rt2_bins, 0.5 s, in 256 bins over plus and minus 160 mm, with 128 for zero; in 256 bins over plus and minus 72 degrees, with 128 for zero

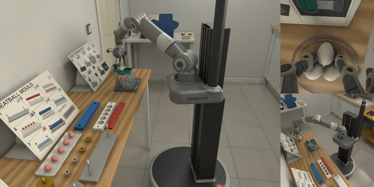R 500 -537 901, 12 5 -99, -19 -98 -7, 34, tips 0 -35 178, 30 110 168, 0 23 191, -30 109 169. Base. Camera 331 1247 1556, 0 -89 -45, -100 2 -5

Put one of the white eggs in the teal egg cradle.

0 128 128 147 128 128 128 223 128 128 128 128 128 128 128 128 128 128 128 128 128 128 128
